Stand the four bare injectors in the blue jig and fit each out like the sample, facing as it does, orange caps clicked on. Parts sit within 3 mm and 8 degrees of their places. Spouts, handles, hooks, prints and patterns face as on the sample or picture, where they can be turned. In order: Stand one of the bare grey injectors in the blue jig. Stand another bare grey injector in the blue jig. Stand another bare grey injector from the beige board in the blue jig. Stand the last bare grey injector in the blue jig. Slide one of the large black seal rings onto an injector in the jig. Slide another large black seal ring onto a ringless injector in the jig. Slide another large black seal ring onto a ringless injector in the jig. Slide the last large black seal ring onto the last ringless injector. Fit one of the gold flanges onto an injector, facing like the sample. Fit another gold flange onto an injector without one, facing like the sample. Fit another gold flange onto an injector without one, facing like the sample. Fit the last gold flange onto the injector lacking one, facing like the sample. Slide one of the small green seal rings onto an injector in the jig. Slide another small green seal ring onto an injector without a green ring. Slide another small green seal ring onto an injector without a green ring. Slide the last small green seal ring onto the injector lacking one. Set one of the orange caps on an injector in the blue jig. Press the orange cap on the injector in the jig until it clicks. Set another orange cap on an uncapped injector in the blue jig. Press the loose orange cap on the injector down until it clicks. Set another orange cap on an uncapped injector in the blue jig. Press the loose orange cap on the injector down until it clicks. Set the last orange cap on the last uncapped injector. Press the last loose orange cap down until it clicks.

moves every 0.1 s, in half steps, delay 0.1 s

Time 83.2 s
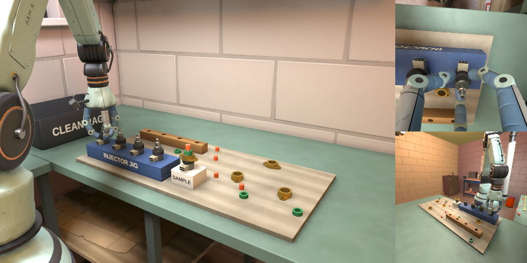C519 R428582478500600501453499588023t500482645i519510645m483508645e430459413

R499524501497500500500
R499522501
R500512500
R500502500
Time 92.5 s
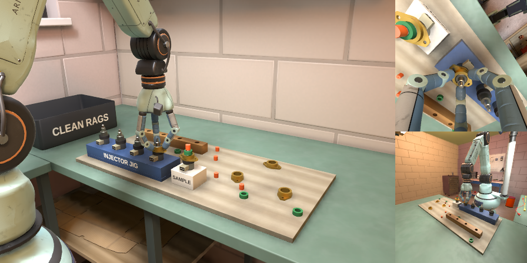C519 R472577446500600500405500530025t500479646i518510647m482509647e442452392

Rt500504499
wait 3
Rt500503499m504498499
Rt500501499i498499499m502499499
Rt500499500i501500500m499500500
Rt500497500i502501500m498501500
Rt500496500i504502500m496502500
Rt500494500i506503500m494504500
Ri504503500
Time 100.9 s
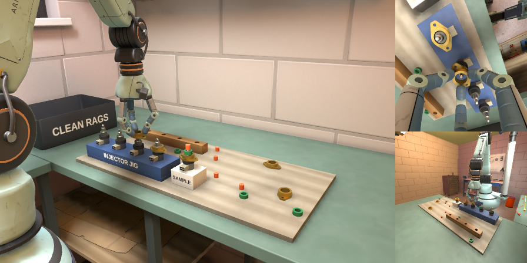C519 R457571456500600500400500505025t500479646i518510646m483510646e436451393

R500510500
R500512500
R500512500
R500510500
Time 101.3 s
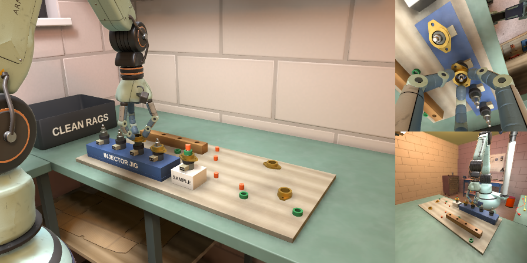C519 R457573456500600500400500505025t500479646i518510646m483510646e437451395

R500510500
R500510500
R500512500
R500512500
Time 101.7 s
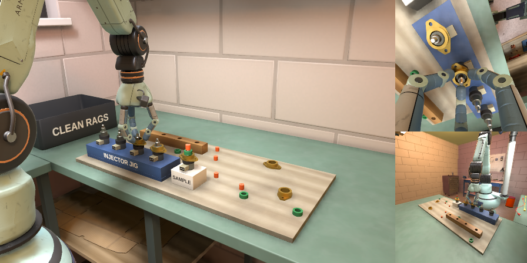C519 R457575456500600500400500505025t500479646i518510646m483510646e438452396

R500510500
R500500500
hold
hold
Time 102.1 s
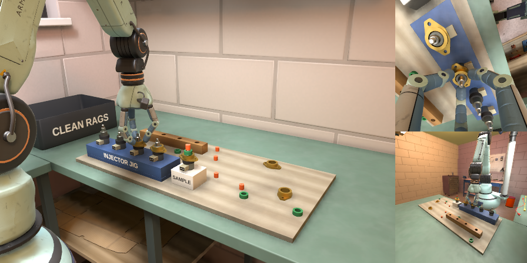C519 R457577456500600500400500505025t500479646i519510646m482510646e438453397

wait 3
Ri495497498m504497498
Rt500502499i498499499m502498499
Rt500499500i501500500m500501500
Rt500498500i502501500m498502500
Rt500496500i504502500m496502500
Rt500494500i505503500m494503500
Ri504502500
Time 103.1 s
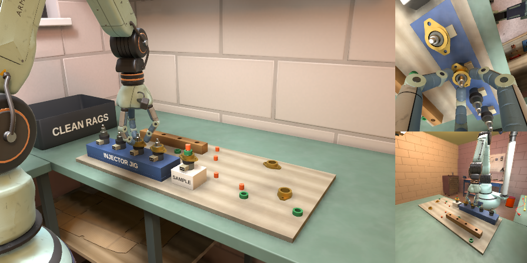C519 R457577456500600500400500505032t500476646i521512646m480511646e438453397

Rm497502500
hold
R507486499i500501500
R520466498500502500500
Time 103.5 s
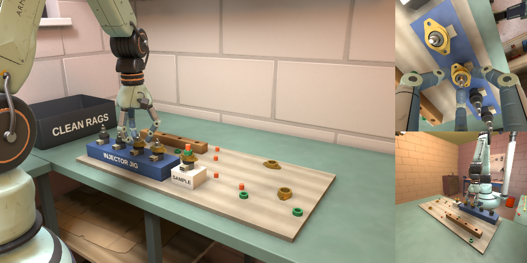C519 R457576456500600500400500505040t500472646i524513646m476514646e438453397

R547460498500504500500
R579468495499506501500
R599484496499506501500
R611498496500506500500
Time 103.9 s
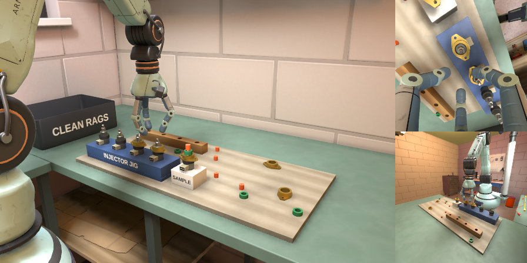C519 R470569455499600500400499509040t500472646i524514646m476514646e440452394

R608508496501506499500
R609512495500508497500
R606516494499508499500
R606518494499506499500
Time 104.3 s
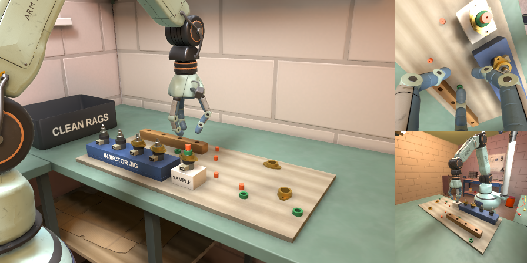C519 R495571454499600500401499514040t500472646i524514646m476514646e449456398

R606518494501506499500
R606518494501508499500
R608518496500508497500
R608520496500506497500
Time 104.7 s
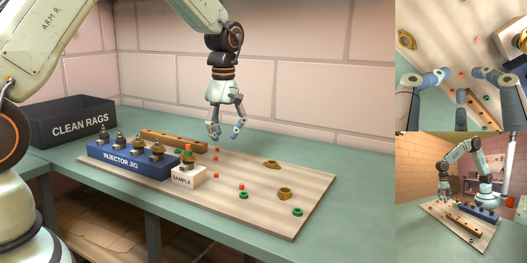C519 R515574453499600500402499519040t500472646i524514646m476514646e462465402

R606522494499506499500
R606524494500508500500
R595526497501506499500
R574526497500504497500
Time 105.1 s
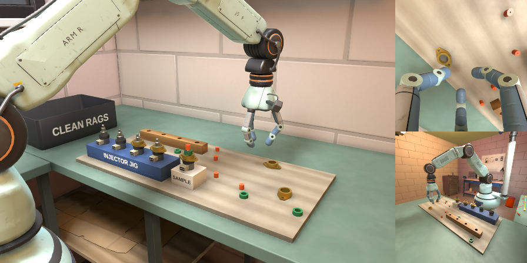C519 R542580452499600500403499524040t500472646i524514646m476514646e476479406

R545520499500504497500
R518508499
hold
hold
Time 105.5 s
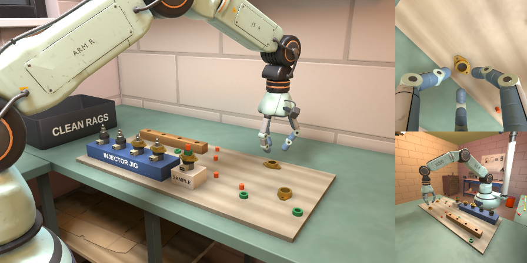C519 R550583452500600500404500526040t500472646i524514646m476514646e483487407

R499504501
R497520500
R499534499
R499540499
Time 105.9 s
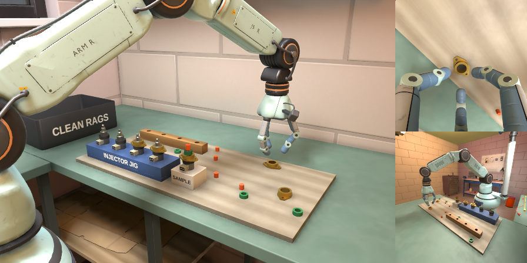C519 R550586452500600500404500526040t500472646i524514646m476514646e483487407

R499538499
R499528499
R500518500
R500508500
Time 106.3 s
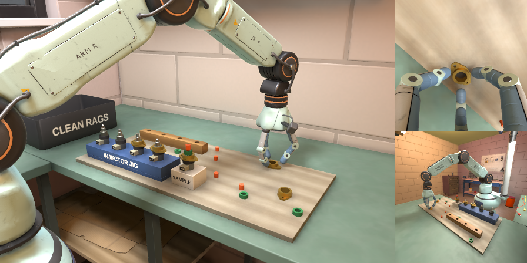C519 R549593451500600500404500526040t500472646i524514646m476514646e485490408

hold
hold
R500500500t500505500i497498500m504498500
hold
Ri497498500m504498500
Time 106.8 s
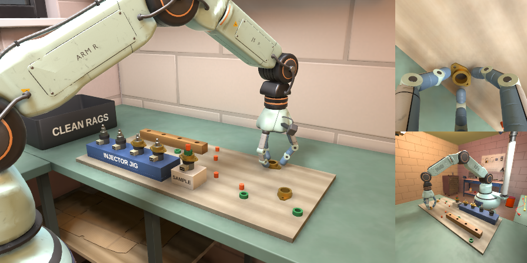C519 R549593451500600500404500526038t500473646i524514646m476513646e485491408

Rt500505500i497498500m504498500
Ri497498500m504498500
Rt500505500i497498500m504498500
Rt500499500i501500500m504497500
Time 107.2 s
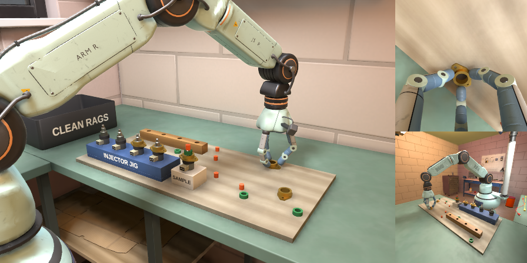C519 R550593451500600500404500526028t500479647i520512646m481511647e485491408

Rt500502499i497498499m503498499
Rt500505498i494497497m505497497
Rt500504498i495498498m503499498
R493490501
